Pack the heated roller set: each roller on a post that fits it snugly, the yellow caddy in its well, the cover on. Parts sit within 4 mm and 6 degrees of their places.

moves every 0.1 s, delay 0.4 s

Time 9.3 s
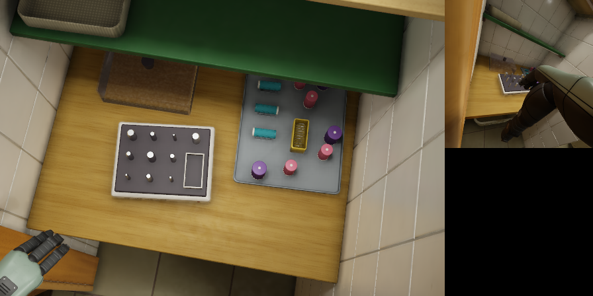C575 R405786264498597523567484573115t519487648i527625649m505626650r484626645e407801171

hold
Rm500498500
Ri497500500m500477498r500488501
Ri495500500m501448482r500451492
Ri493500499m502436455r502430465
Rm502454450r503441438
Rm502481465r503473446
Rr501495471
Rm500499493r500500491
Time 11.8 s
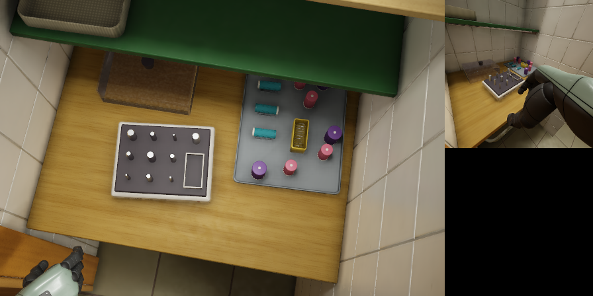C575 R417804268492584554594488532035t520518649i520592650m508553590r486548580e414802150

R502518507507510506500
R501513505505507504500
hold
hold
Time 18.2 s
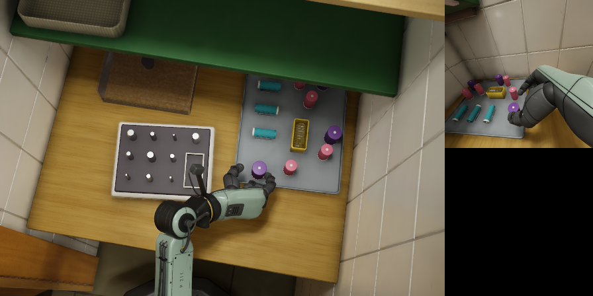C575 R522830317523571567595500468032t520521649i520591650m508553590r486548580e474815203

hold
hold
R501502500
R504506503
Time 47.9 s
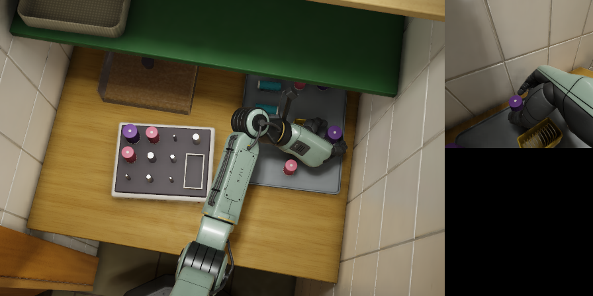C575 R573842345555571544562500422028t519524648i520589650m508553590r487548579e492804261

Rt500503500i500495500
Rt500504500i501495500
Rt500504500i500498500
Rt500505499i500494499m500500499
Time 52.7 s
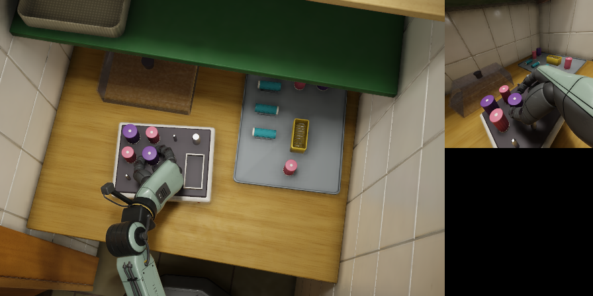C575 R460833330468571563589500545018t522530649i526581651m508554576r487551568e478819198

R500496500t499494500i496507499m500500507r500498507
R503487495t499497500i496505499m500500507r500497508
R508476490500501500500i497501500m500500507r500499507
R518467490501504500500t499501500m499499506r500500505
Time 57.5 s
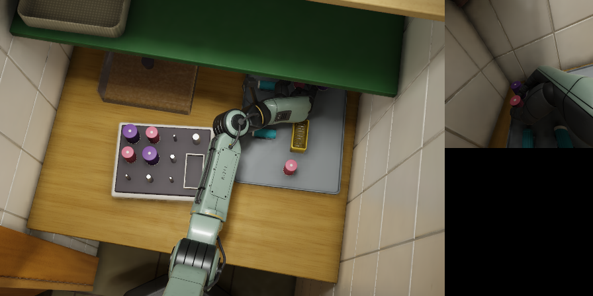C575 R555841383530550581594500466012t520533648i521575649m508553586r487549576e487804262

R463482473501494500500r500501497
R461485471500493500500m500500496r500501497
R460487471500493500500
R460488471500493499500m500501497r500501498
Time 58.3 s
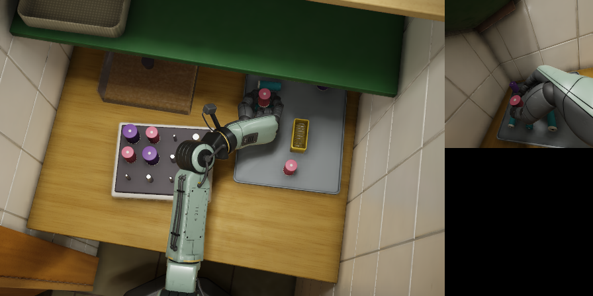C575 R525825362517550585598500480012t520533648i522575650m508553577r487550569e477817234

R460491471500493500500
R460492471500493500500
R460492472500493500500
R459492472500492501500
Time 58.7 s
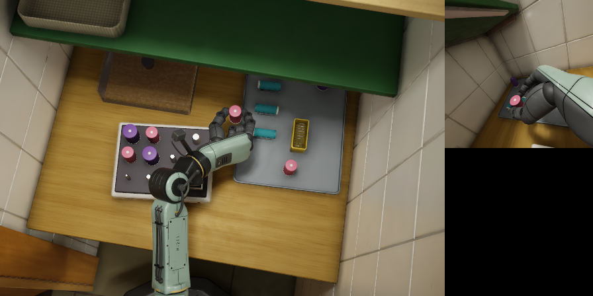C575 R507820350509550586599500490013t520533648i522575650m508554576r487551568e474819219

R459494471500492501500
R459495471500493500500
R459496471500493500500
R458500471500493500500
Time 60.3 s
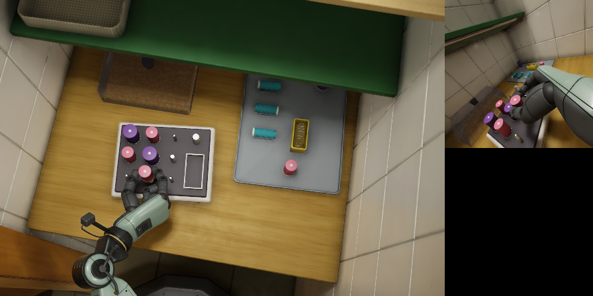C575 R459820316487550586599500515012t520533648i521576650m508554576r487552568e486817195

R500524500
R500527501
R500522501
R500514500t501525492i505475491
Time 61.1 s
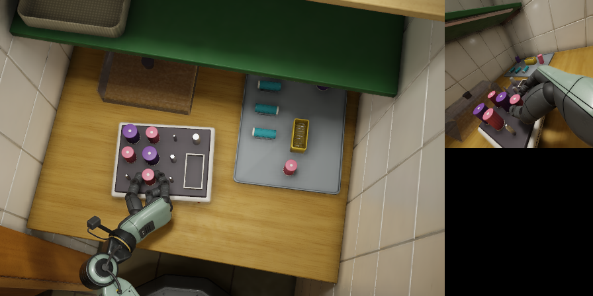C575 R459833317487549586599500515011t523535648i522576650m508554576r487552568e488817193

R500498501t499500500
R500497500t499498499i499502499
R500498500t499495499i499506499m500499503r500499503
R500497499t498495500i499507500m500497505r500499506
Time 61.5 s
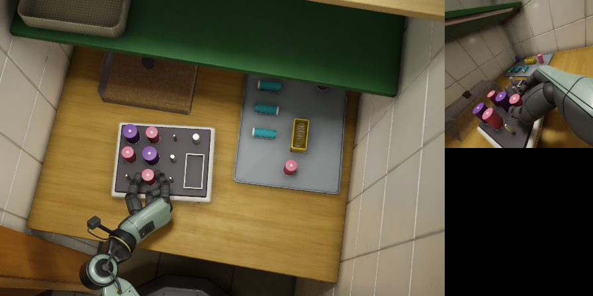C575 R459833317487550586599500515014t523533648i521578650m508554576r487552568e488817193

R499489493i499504501m500498509r500499506
R501481488500500501500t498499501m500499508r500499507
R515477495498500502500i500499500m500500503r500499506
R530478507497499503500t499501500m500500503r500498505
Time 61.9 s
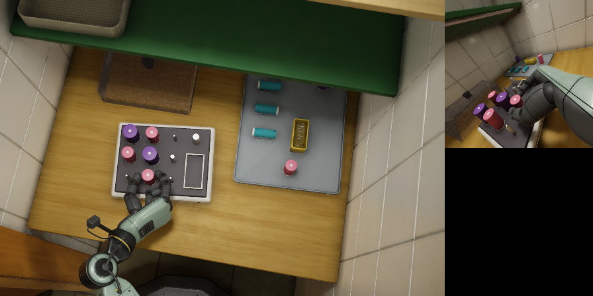C575 R459832317487550586599500515021t522528648i520584649m508552579r487551571e488817193

R536484516497500502500m500500503
R536492520497501501500
R536496523497502500500t500496500i500503500m500501502
R538497525498503499500t500493500i500507500
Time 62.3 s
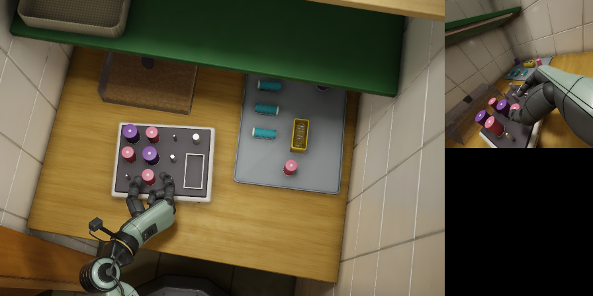C575 R465823315485552584599503516022t520527649i520585650m508551585r487549579e488816189

R541498526498503499500i500506500m500501501
R543499527498503499500m500501501
R544500528498504499500
R544502528499504500500
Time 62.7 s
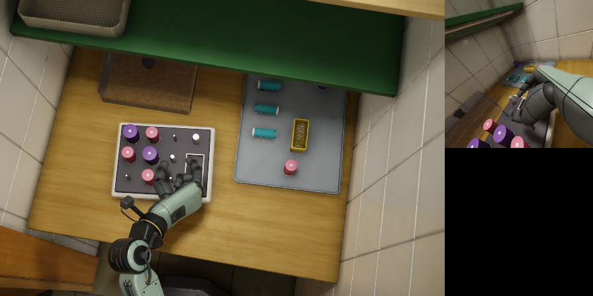C575 R481821325486556582599505514026t520524649i520588650m508551589r487548580e479818192

R544503528500504500500
R545505528500505499500
R545507527501505499500
R544508527502504499500
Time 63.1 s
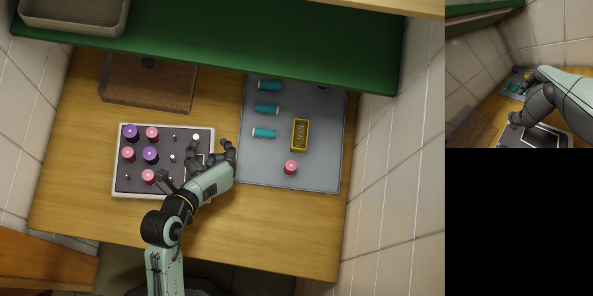C575 R500821336489558581599505510032t520521648i520591650m508552590r487548580e474819204

R544510527502504499500
R544512526502504499500
R544513525503504499500
R544513524503504499500
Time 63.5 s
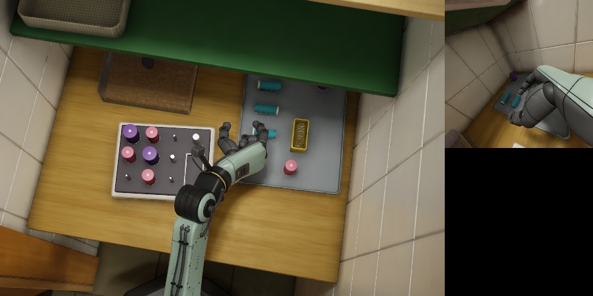C575 R520823348494557582600504504032t520521648i520592650m508552590r487548580e476819217

R544512524502504499500
R544511525502504498500
R545510525502504498500
R545508525502504499500
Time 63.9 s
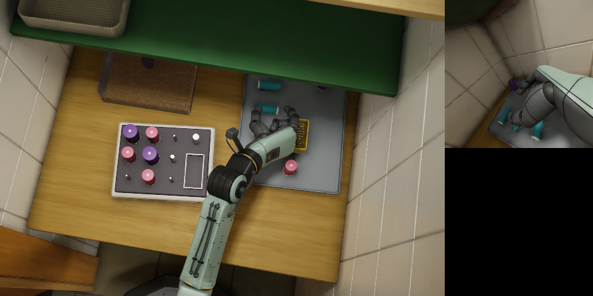C575 R540829359499553585600503499032t520521649i520592650m508552590r487548580e481817229

R542506525502503499500
R535505522
R525504517
R512502509
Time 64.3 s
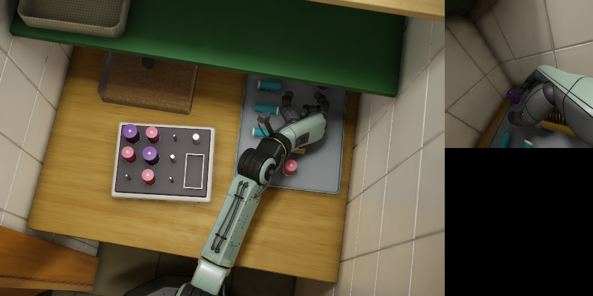C575 R560832370504551586600501495032t520521648i520592650m508552590r487548580e490813243

hold
R499500500500501500500
hold
hold
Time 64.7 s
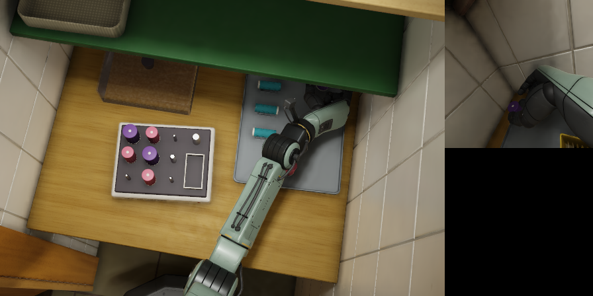C575 R571834377505550587600500494032t520521648i520592650m508552590r487548580e497808252

hold
R500507505
R501514510
R501517512
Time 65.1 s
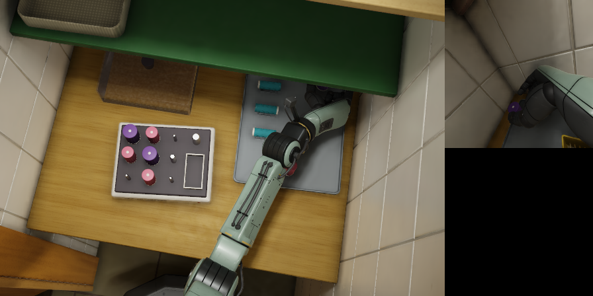C575 R571834377506550587600500493032t520521648i520592650m508552590r487548580e496808252

R501516512t500503500i500498500
R500511508t500506500i500495500
R500506504
R500503502t500504500i500495500
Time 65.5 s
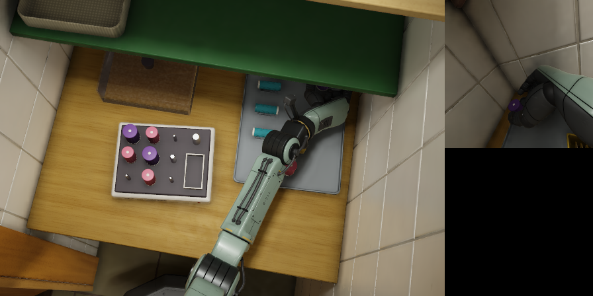C575 R572839381506550587600500493032t520521649i520592650m508552590r487548580e498806255

Rt500503500i500495500
Rt500503500i500495500
Rt499503500i500495500
Rt499504500i500494500
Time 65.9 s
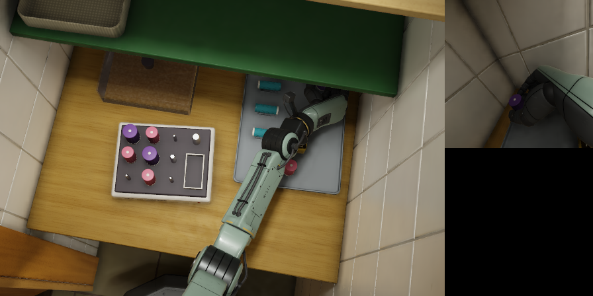C575 R572842383506550587600500493024t520527649i520587650m508552590r487548580e499804258

Rt500504500i501494500
Rt500502499i500496499
R499499499t501509498i501490497m500500497r500501497
R493490496t501516496i502484495m500499496r500500496
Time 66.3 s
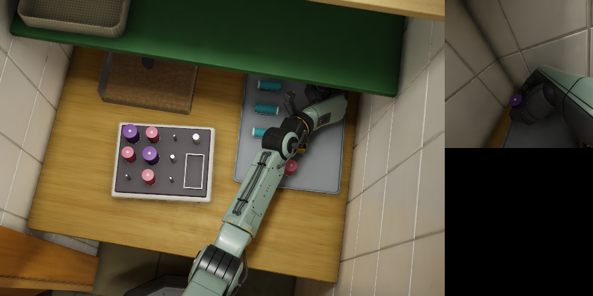C575 R572843383506550587600500493018t519530649i520581650m508552590r487548580e499804258

R485481493t502518495i503484495m500500496
R473479487500499500500t502519495i503484495m500500496r500500497
R463482481500498500500t502518496m500500496r500500497
R457484478500497500500i502483495m500500496r500500497
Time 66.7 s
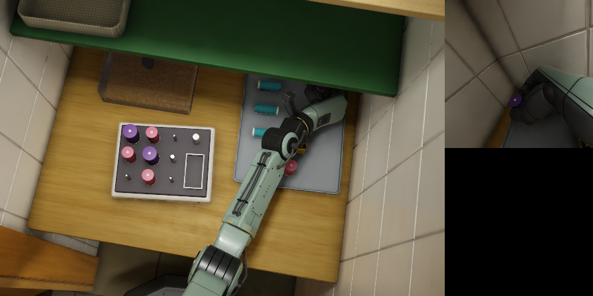C575 R571841383506550586600500493017t519530648i520579650m508552587r487549577e498805257

R454485477500497500500m500500496r500501497
R453486477500497500500m500500496r500501497
R453486476500497500500
R453486476501497500500m500501497r500501497
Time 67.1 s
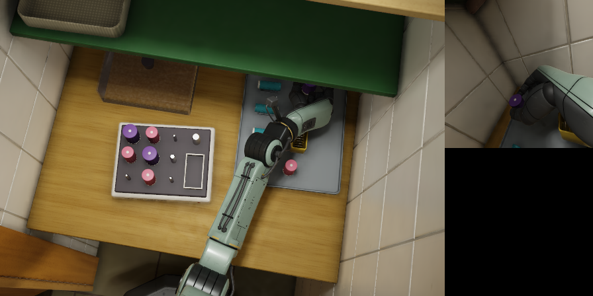C575 R555833375504550586600500495016t519531648i521579650m508552582r487548573e489812246

R452487477501496500500
R452488477500496500500
R452488476500497500500m500501499r500502499
R452489476500497500500
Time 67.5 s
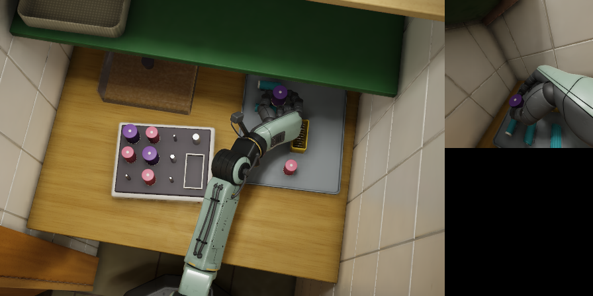C575 R534826364501550586600500499016t519531648i520579650m508553578r487550570e480817232

R452490476500496500500
R452492476501496500500
R452494477501497500500
R458499480500498501500
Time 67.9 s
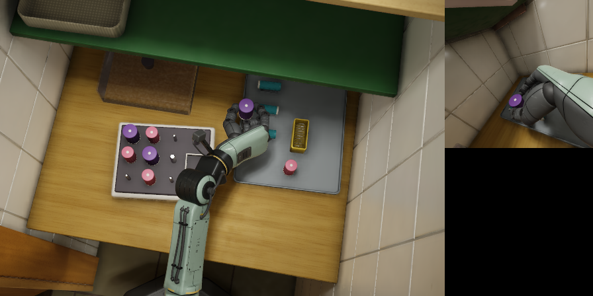C575 R513821354498550586600500503017t519531648i520579650m508554576r487552568e475819219

R466506484500498501500
R479507491
hold
R499501500
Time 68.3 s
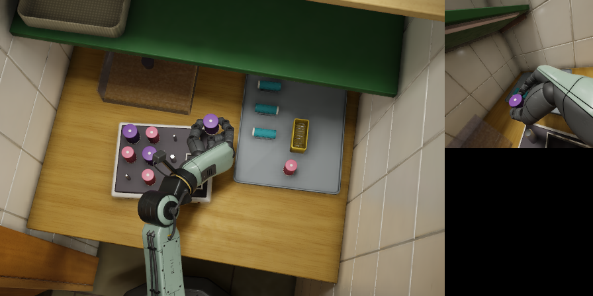C575 R493818344495550586600500506017t519531648i520579650m508554576r487552568e474819209

hold
hold
R500503501
R500506502t504527492i504475492
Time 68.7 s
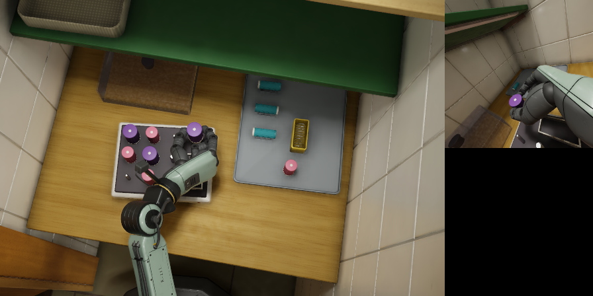C575 R487820341493550586600500508017t519531648i520579650m508554576r487552568e475819206

R501509501t505534488i506468488
R501512500500500501500t505534488
R500515500t504534488i504467487
R501519500i500466486
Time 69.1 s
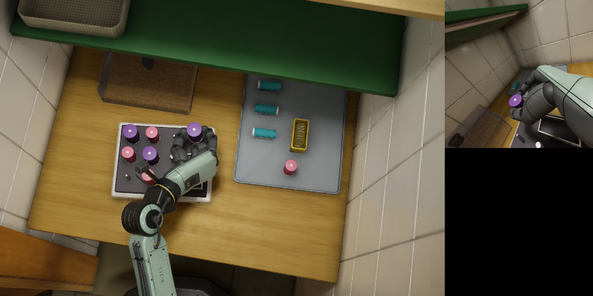C575 R487821342493550586600500508016t519531648i520579650m508554576r487552568e475819206

R502524500
R501527501
R499523501i506467487
R499515500t501527492i504475492
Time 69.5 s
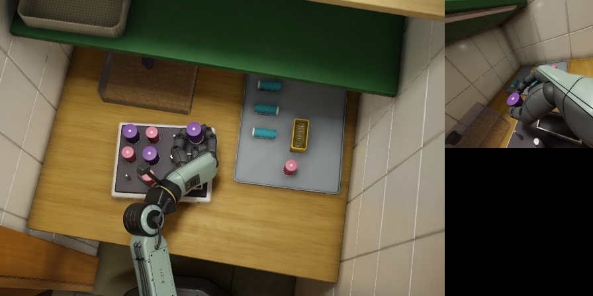C575 R487827342492549587600501508016t523532648i525579650m508554576r487552568e475819205

R500507500t500509498i501491498
R500503501498500500500t499500500i497500500
R500502501t500499500i499500500
R500500501i499501500
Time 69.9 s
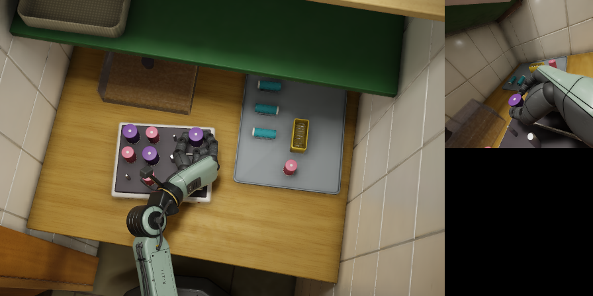C575 R487833342493549587600501508016t523532648i523579650m508554576r487552568e475819204

R500499501t500500499
R500498501t500498500i500503500
R500498500t499494500i499507500m500499504r500498503
R500496499t498494500i499507499m500500507r500499506
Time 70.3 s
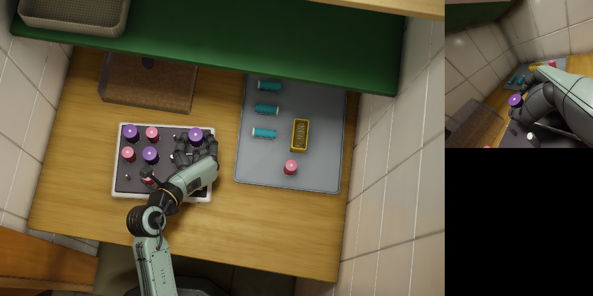C575 R487833342493550586600501508019t522529649i520581650m508554576r487552568e475819204

R501488493500499500500t498497500i499504500m500500507r500499506
R504480487499497499500i500501500m500500507r500499507
R512478490497493497500m500499506r500498505
R518478496496489495500m500500503r500498504
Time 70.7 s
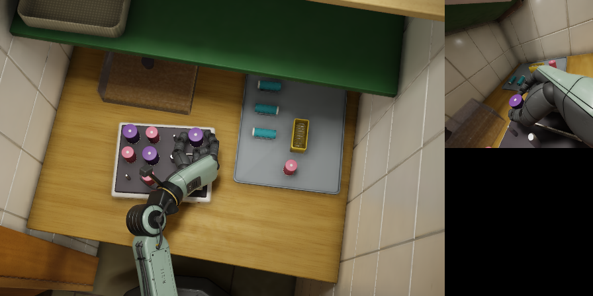C575 R487832342493550586600501508027t521524648i519587650m508553580r487551571e475819204

R521485504495487495500m500500502r500499502
R522495512494487495500m500500502
R523501517494486494500t499502500i500497500r500500501
R523504519494485493500t500502500
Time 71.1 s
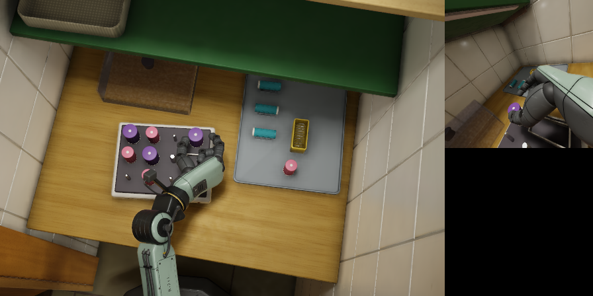C575 R492823338486554583598497518028t520524648i519588650m508553587r487549578e475819200

R522506520494485493500t499500500i500499500
R522507521494485493500t500502500i500499500
R523507521494484493500t501510498i502489498m500500499r500500499
R523507522493484494500t500499500i500499500m499500500
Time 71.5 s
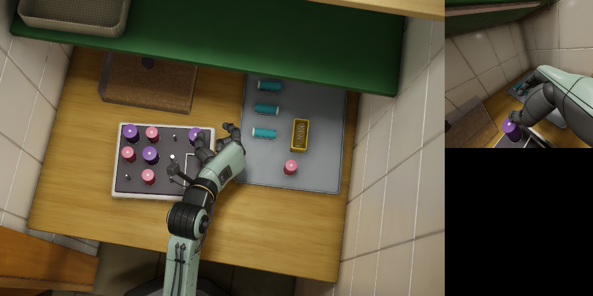C575 R501823344474563573591492540025t519525648i520586650m508553589r487548579e474819207

R522507522493484494500t500500501i500499500r500500501
R522507522493484493500i499505501r500500501
R522507522494484493500
R522506522494484493500
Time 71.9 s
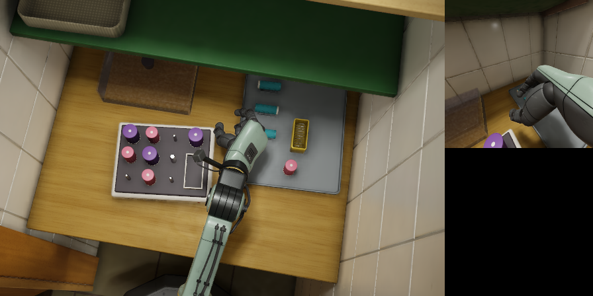C575 R511826353464573559578489561017t520530648i521580649m508553589r487548579e479819222

R522507522493485493500
R522507522493485493500
R521507522494484493500
R521507522494484493500
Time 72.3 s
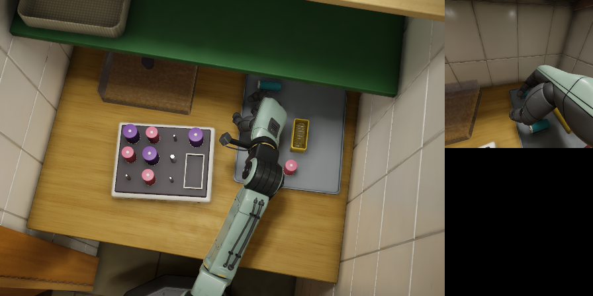C575 R520830362459581541559489580022t520528649i520584650m508553589r487548580e490814239

R520507522494485493500
R519507520494486493500
R518507519495488494500
R517508517496490495500
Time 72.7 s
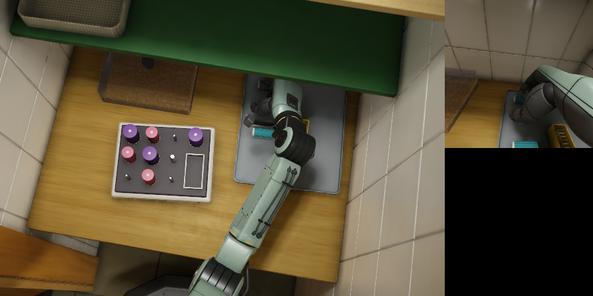C575 R530834371460589523537493593022t520528649i520585650m508553589r487548580e502804256

R516509516497493497500
R514509515498496498500
R509506510499498498500
hold
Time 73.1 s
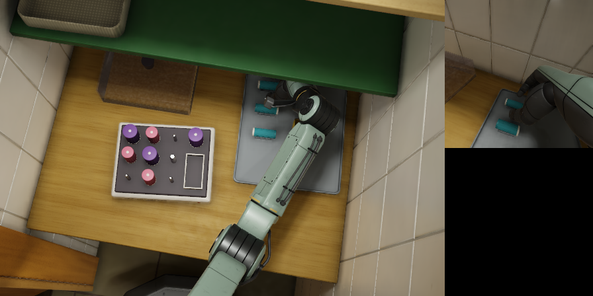C575 R538838379464593507517499598022t520528649i520585650m508553589r487548580e512790271

hold
hold
R499509500501501500500
R498518500
